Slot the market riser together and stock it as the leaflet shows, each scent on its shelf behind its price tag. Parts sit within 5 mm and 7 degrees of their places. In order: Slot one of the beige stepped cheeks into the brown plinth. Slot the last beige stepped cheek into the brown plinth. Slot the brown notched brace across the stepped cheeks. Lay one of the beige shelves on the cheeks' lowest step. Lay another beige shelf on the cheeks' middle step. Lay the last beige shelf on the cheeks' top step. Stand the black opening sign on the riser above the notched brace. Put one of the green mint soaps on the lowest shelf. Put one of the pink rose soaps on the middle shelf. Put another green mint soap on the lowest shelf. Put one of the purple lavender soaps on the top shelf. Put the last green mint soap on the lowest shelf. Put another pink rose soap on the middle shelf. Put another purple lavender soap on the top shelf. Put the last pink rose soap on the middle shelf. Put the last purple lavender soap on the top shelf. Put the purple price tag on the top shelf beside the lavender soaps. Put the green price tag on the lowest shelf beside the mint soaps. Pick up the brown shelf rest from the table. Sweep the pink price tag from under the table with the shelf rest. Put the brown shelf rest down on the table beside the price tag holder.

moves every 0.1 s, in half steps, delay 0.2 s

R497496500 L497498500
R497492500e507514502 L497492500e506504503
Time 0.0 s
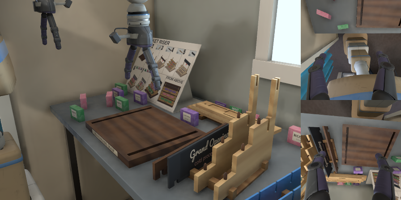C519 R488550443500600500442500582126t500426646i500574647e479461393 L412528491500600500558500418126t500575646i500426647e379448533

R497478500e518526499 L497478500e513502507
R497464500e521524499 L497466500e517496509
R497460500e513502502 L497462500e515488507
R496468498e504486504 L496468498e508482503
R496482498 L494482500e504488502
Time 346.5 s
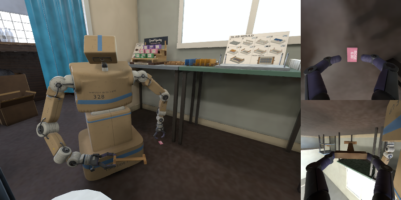C518 R436657430595523520479500598074t500454646i500544646e334602439 L520707561499600500591501542045t500531630i500470631e528582551

R500498500501500493500 L510520483500504500500
R500496500502500490500 L513524479502504499500
R499496498502500490500 L513524484501504497500
R499498498502500490500 L509524490499504498500
R497498499503500492500 L504524494
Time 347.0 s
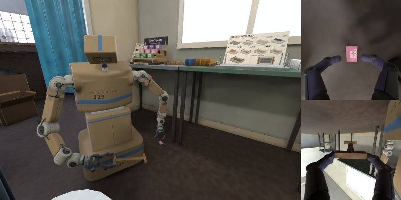C518 R436657430596519520479500598074t500454646i500544646e336602439 L522711558499600500592501540045t500531630i500470631e526585549

R500498500501500493500 L501520497
R500498500500500491500 L500516500
L498512501
L498508501
hold
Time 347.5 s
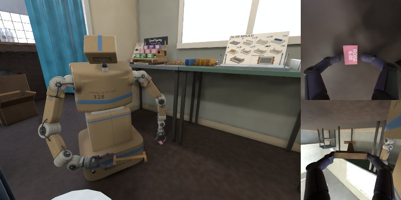C518 R436657429597511520479500598074t500454646i500544646e339603437 L523717557499600500592501538045t500531630i500470631e519592547

Li500500501
hold
Lt500499501
Lt500493501i500504501
hold
hold
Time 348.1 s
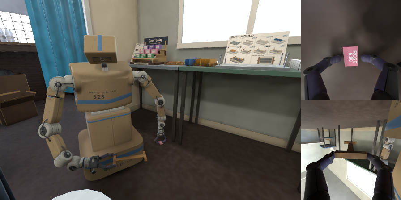C518 R436657429597510520479500598074t500454646i500544646e340603437 L523718557500600500592500538045t500532629i500470630e517593547

Lt500496500i500505500
hold
hold
Lt500501500i500502500
Lt500498499i500505499
hold
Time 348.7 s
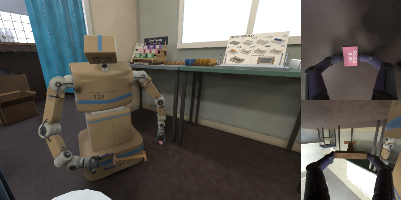C518 R436657429597510520479500598074t500454646i500544646e340603437 L523718557500600500592500538037t500526630i500472630e517593547

hold
Lt500497500i500503500
Li500503500
hold
L497496499t500497500i500503500
L497492499
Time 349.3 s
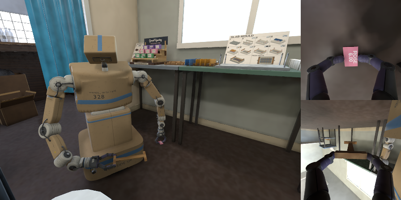C518 R436657429597511520479500598074t500454646i500544646e340603437 L523718557500600500592500538030t500524629i500477629e517593547

L500486500t500497500
L502480499t500497499i500504499
L500478500t500497499
L500476500t500497499
L501468497
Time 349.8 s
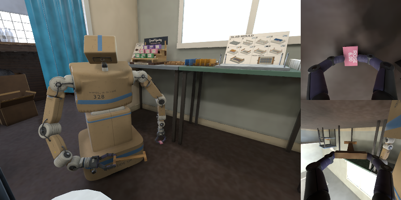C518 R436657429597511520479500598074t500454646i500544646e340603437 L523716557500600500592500539028t500522629i500478630e520591547

L502460490
L502456460500502500500
L504456429
L507458410501504502500e540462463
L507460401501504502500
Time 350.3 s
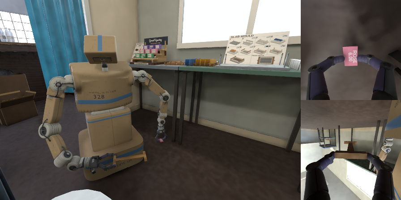C518 R436657429597510520479500598074t500454646i500544646e340603437 L523708553500600500593500538028t500522630i500478630e529582548

L505458397500504500500
L503454396500504500500
L501450397500504500500
L497446399500504500500
L494442407501504502500e517476453
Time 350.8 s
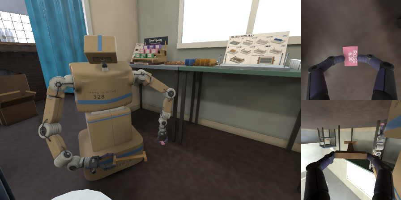C518 R436657429597510520479500598074t500454646i500544646e340603437 L525697526500600500594500535028t500522630i500478630e538573539

L492438407501504502500
L489434409500504500500
L485432411502504499500
L481430412502504499500
L480428413
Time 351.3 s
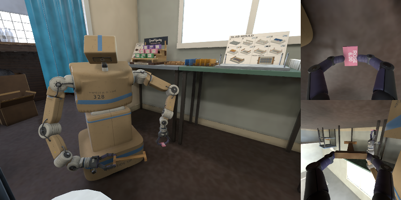C518 R436657429597510520479500598074t500454646i500544646e340603437 L523681500500600499595500531028t500522630i500478630e543565528

L474430415501504502500
L468432416
L459434420502504499500e486480417
L450436421502504499500e479478411
L445438424500504500500e471480414
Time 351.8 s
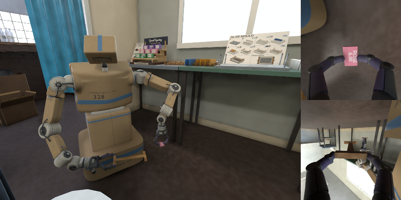C518 R436657429597510520479500598074t500454646i500544646e340603437 L517662477499600499596501528028t500522630i500478630e543560513

L440442428500504500500e465478415
L435446430502506499500e456468408
L429454433e447460408
L423472440500504500500e439468415
L420488446e434490428
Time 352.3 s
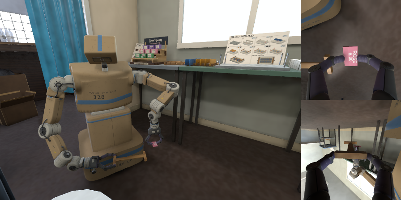C518 R436657429597511520479500598074t500454646i500544646e339603437 L502646456500600500597500523028t500522630i500478630e535553489

L419500455500502500500e431508441
L420510461e430518450
L423516464498502501500e429520457
L425518467
L443524475498502501500
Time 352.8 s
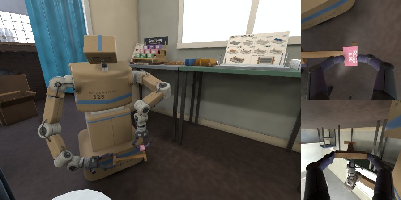C518 R436657429597510520479500598074t500454646i500544646e340603437 L480644441500600501598500521028t500522630i500478630e517550470

L465532485
L487530495
L496526500
L500516500
L501504502
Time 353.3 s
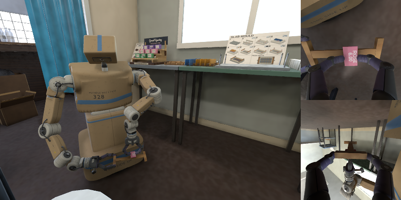C518 R436657429597510520479500598074t500454646i500544646e340603437 L467652435500600501598500520028t500522630i500478630e503556464

hold
L501498502
hold
hold
L501498502
L502500499
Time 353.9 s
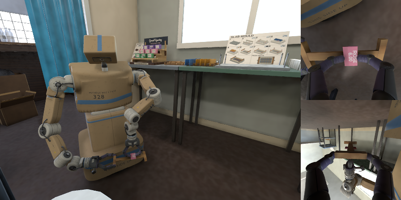C518 R436657429597510520479500598074t500454646i500544646e340603437 L467654435500600500598500520028t500522630i500478630e503558465

hold
L501500502
hold
hold
hold
Lt500498499i500503499
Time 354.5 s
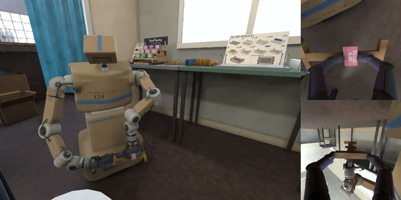C518 R436657429597510520479500598074t500454646i500544646e340603437 L467655435500600500598500520028t500522630i500478630e503558465

Lt500501500i500501500
Lt500502500i500498500
Lt500505501i500495500
Lt500507500i500493500
Lt500506500
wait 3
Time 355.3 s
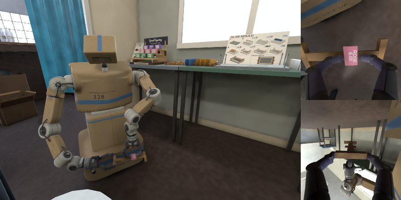C518 R436657429597510520479500598074t500454646i500544646e340603437 L468655435500600500598500520040t500529630i500472630e503558465

hold
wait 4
L500496500
L500494500
L498488501
L501480502
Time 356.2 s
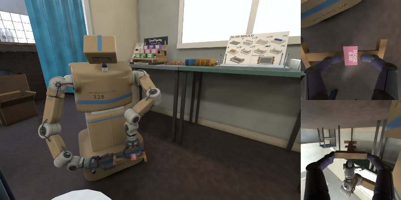C518 R436657429597510520479500598074t500454646i500544646e340603437 L467655435500600500598500520043t500530630i500471630e503558465

L501472502
L499464503
L501456502
L500452500e506466493
L500460500e503466492
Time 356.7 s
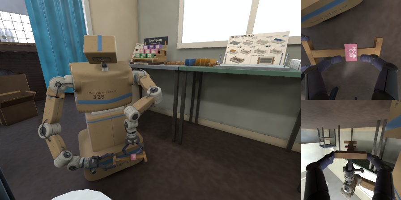C518 R436657429597510520479500598074t500454646i500544646e340603437 L467649435500600500598500520043t500530630i500471630e504555464

hold
L501494502
hold
hold
hold
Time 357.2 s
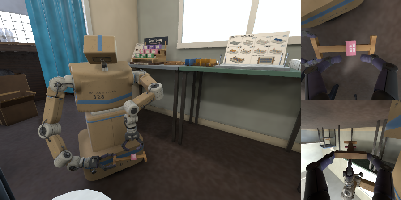C518 R436657429597510520479500598074t500454646i500544646e340603437 L468642435500600500598500520043t500530630i500471630e506549463

Li500499501
Lt500505506i500494506
Lt500513512i500481514
Lt500534516i500466516
Lt500535511i500462510
Lt500527505
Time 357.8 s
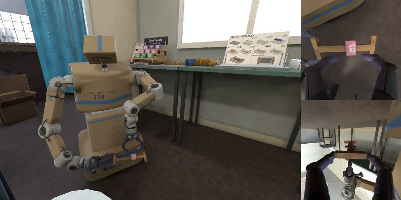C518 R436657429597510520479500598074t500454646i500544646e340603437 L468642435500600500598500520063t500539638i500460640e506549463

Lt500514500
Lt500507499i500496500
hold
L501498502500498500500t500496499i500507500
L503498501500492504500t500487500i500512500
L504496500498486510500i500512500
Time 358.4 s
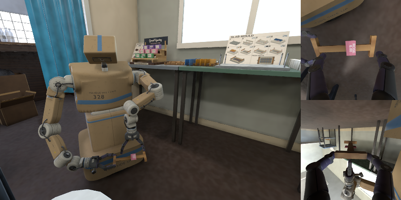C518 R436657429597510520479500598074t500454646i500544646e340603437 L468642435500600500598500520126t500574646i500426647e506549463

L507496501497480514500t500490500i500511500
L508498503499474518500t500494500i500511500
L508500503498472520500t500495500i500511500
L509500505500470520500t500495500i500511500
L510500502501470522500t500494500i500511500
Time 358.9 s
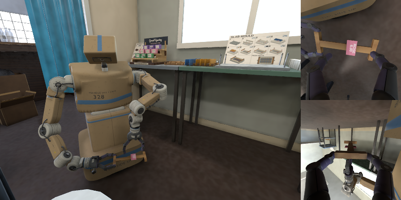C518 R436657429597510520479500598074t500454646i500544646e340603437 L469642435488599498592512537098t500558646i500444647e513551467

L508500503501472522500t500493500i500511500
L508500503503472523500t500492500i500504500
L508498503505472522500t500492500i500504500
L510500502505472522500t500492500
L508500503506472524500t500503500i500504500
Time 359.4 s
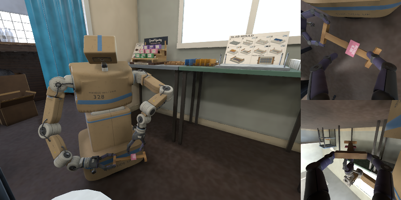C518 R436657429597510520479500598074t500454646i500544646e340603437 L471643436470595494574527561075t500548646i500457647e523556477

L508500503508472523500t500499500i500510499
L508500503508472523500t500501500i500501500
L507498501508474523500t500493499i500505499
L508500503510474524500t500496499i500496500
L508500503512476523500t500497500e509512520
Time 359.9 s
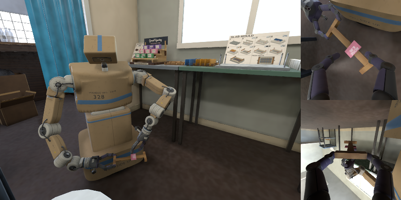C518 R436657429597510520479500598074t500454646i500544646e340603437 L472643436453588490549535580065t500545646i500463647e530561486

L508500503512476523500
L508500503512476523500
L508500503515476524500
L507502501515476524500
L505500502515478524500
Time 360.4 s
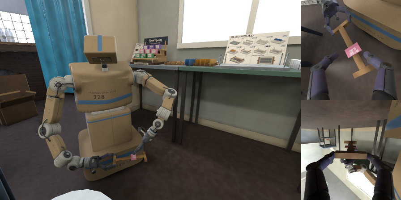C518 R436657429597511520479500598074t500454646i500544646e339603437 L474643436438577487521532592065t500541646i500460646e532565493

L506500504517480525500
L508502503517480525500
L507500501517480525500
L506500504519482524500
L505506502519484522500
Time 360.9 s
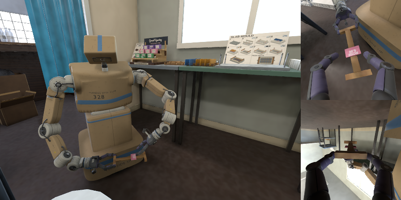C518 R436657429597511520479500598074t500454646i500544646e339603437 L476644437424563484495519598065t500541646i500460646e531570496

L505512502518484521500
L503522503513488516500
L501528502507494510500
L498520501
hold
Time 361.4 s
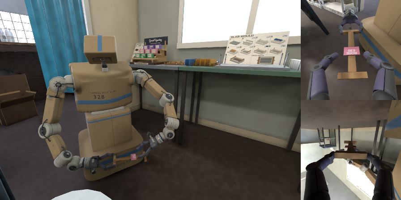C518 R436657429597511520479500598074t500454646i500544646e339603437 L477648437415550482480501598065t500541646i500460646e527574493

hold
hold
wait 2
L497494503
hold
hold
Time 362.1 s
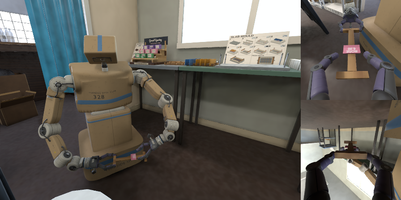C518 R436657429597510520479500598074t500454646i500544646e339603437 L477650437415550482479501598065t500541646i500460646e524575491

hold
L487506499
L475516498
L470518496501502502500
L474516496
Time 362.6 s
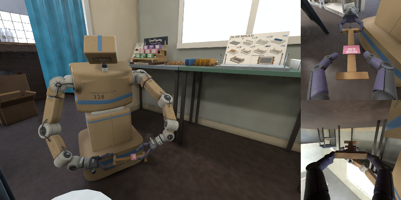C518 R436657429597510520479500598074t500454646i500544646e339603437 L476650437415550482479500598065t500541646i500460646e524576491

L481508497
hold
hold
hold
Lt500495500i500505500
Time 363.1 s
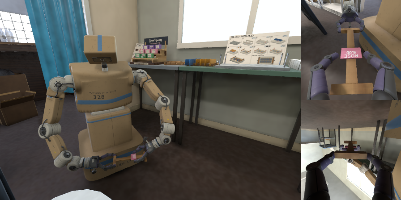C518 R436657429597510520479500598074t500454646i500544646e339603437 L470654436414549483480500598065t500541646i500460646e519578488

hold
Lt500495500
Lt500495500i500505500
L501494502t500495500i500505500
L501490502t500495500i500505500
L498484501t500497499
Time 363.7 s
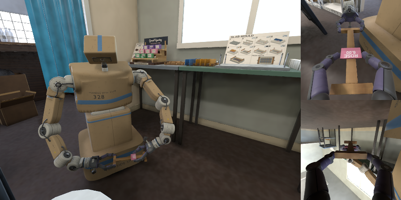C518 R436657429597510520479500598074t500454646i500544646e339603437 L470654436414549483480500598053t500535646i500465646e519578488

L498478501t500494498i500511498
L499470503t500489497i500517496
L499468503i500517496
L499478503t500488498i500518496
L499490503
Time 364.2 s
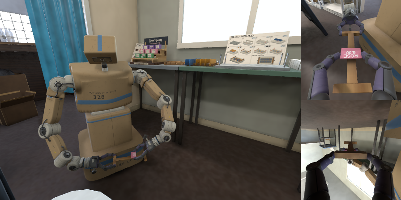C518 R436657429597510520479500598074t500454646i500544646e339603437 L471650436415549483480500598050t500534646i500467646e522577491

hold
hold
hold
L501478502497500499500
R497496499 L503458503495502493500
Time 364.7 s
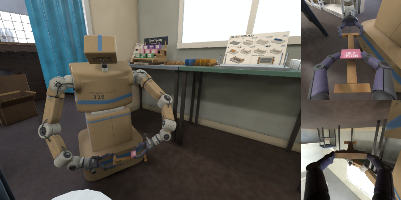C518 R436657429597510520479500598074t500454646i500544646e339603437 L471648436415549483480500598050t500533646i500467646e524577492

R492488491501500506500 L508454503487506486500
R482478479500500515500 L512456502480510478500e535472526
R469468470501502523500 L514462503476512475500e534468522
R461458460502502530500 L516468502474514474500
R458454455502502534500 L516472502475514474500
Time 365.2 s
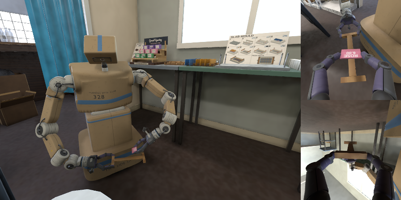C518 R434654426596518520480498598074t500454646i500544646e335602437 L473638436421558481486514598050t500533646i500467646e531573498

R458452453501502537500 L516470502475516474500
R456452454500504535500 L515472504477516473500
R459450457502504534500 L514472503479516472500
R461448460502504534500 L516470502479518472500
R464446461500504535500 L516472502479518472500
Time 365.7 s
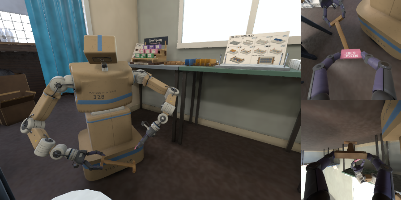C518 R422643413586549518485491598074t500454646i500544646e320593432 L478632436434571476506537593050t500533646i500467646e538565503

R465442465501504537500 L516472502480518469500
R467442469501504537500 L514472503481520471500
R466438471499506538500e520446426 L514472503483522470500
R469438474500506535500e526434423 L514474503485520470500
R471436478500506535500e536426421 L514472503485520470500
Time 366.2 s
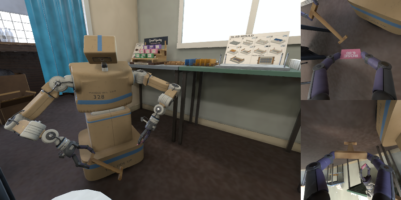C518 R411629403565575513494487599074t500454646i500544646e317581417 L483625436451582472534548581050t500533646i500467646e541558504

R472432482498506536500e542410421 L514472503485520471500
R473434483498506536500e542386425 L514474503487520471500
R476434484498508536500e544370435 L514474503487520471500
R475434487498508536500e547364449 L514474503489522470500
R475434487498508536500e550364465 L514474503491522469500
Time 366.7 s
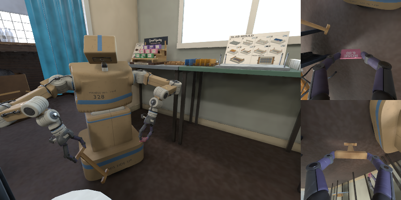C518 R403613397538592507506490599074t500454646i500544646e324558398 L487619436470590468562544565050t500533646i500467646e542551501

R474432485498508536500e557368482 L513472501491522469500e492466473
R474430485496508537500e561374495 L513472501493522468500e492450471
R477442488496506530500e554398503 L514472503495522467500e487438466
R483458492497506523500e543430508 L514474503495522467500e484436468
R491474495e528462505 L514474503495522467500e482434469
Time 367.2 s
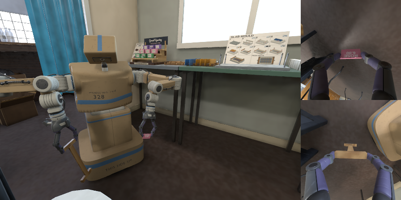C518 R395596393508600501516497599074t500454646i500544646e336523390 L492612437489593464584528546050t500533646i500467646e541541495

L514474503497522469500e476432469
R498496501499500503500 L512478502500518474500e475442474
L509482500498514479500e473454479
L505488502499508487500e481472486
hold
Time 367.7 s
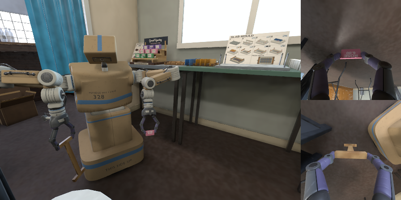C518 R393592391500600500518500598074t500454646i500544646e341513392 L496606437507592461596504527050t500533646i500467646e535523487

hold
hold
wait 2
R500498504
hold
hold
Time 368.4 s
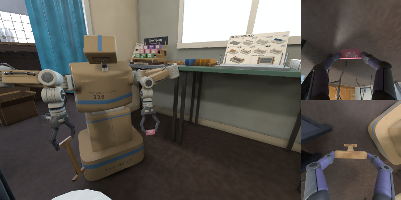C518 R393592391500600500518500598074t500454646i500544646e342513392 L497605437510591461597501525050t500533646i500467646e533519485

hold
R501494502 L501494502
R501488502e502494499 L501488502e502504504
R499480503e502484504 L498480501e502502504
R499472503e502478504 L498474501497500499500e502496506
R501468502e502472504 L501468502e500490509
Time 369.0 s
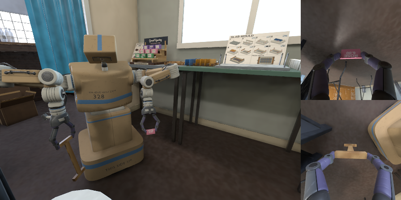C518 R393591392500600500518500598074t500454646i500544646e342512392 L497604437509591461597501525050t500533646i500467646e533519486

R501460502e502466506 L501460502e498480512
R499456503e502464506 L499458503e498476510
R500450500499500498500e501460508 L498452501e498472510
R501446502e501454508 L498444501e498466510
R499446503e504454509 L499446503e496464511
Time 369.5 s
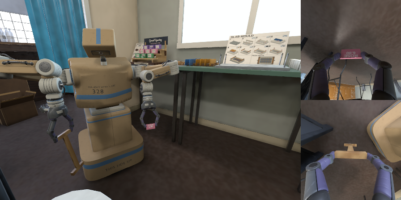C518 R393581392500600500518500598074t500454646i500544646e341503394 L497594437510591460597501525050t500533646i500467646e533514488

R499450503e506456508 L501450502e498466510
R501458502e505462507 L500458500e497470508
R501464502e506466504 L499464503e497474508
R499456503e505462507 L499458503e497468508
R499454503e505460507 L499456503e497466508
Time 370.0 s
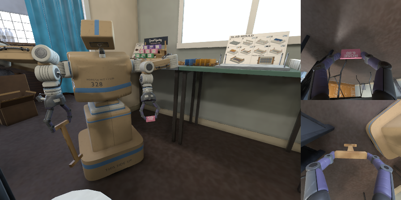C518 R393568392501600500518500598074t500454646i500544646e341491396 L497581436510591460597501525050t500533646i500467646e532504491

R499456503e507460506 L498456501e497468508
R501456502e507460506 L500456500e497468508
R500452500e505458507 L501452502e497464508
R498454501e505460507 L499454503e497464508
R499458503e507462506 L499458503e496468506
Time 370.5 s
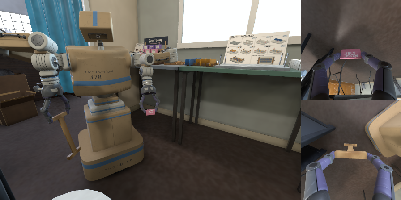C518 R393556392501600500518500598074t500454646i500544646e341479398 L497570436510591460597501525050t500533646i500467646e531495493

R501460502e507462506 L499460503e496470506
R499460503e506462504 L501460502e496468506
R499454503e507460506 L501456502e496464506
R499454503e507460506 L499456503e496464506
R499460503e506462504 L499460503e495468504
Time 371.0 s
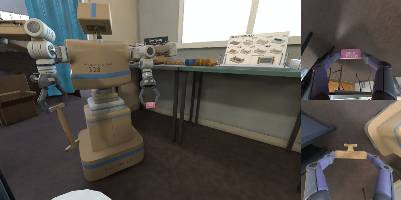C518 R393546392501600500518500598074t500454646i500544646e341468400 L497559436510591460597501525050t500533646i500467646e530485495

R500454500e507458506 L498454501e495464504
R501456502e507460506 L499456503e495466504
R499458503e506464504 L499458503e495468504
R499456503e506462504 L501456502e495466504
R499456503e506460504 L501456502e495464504
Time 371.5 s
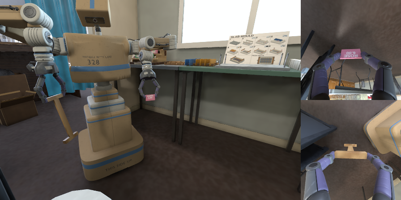C518 R393534392501600500518500598074t500454646i500544646e342457402 L497547437510591460597501525050t500533646i500467646e529474497

R499454503e509458505 L499454503e495464504
R501452502e509458505 L499454503e495464504
R499454503e509458505 L499456503e495464504
R499456503e508458503 L501456502e495464504
R499456503500500500500e508458503 L499456503e494464502
